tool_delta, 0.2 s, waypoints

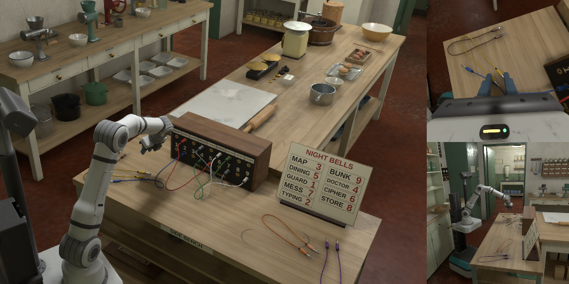R -244 1141 1686, -39 83 39, 72 1 70, 27. Base. Camera 1297, 3 54 84, 100 -6 0

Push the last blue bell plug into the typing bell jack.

R500470522515498477500
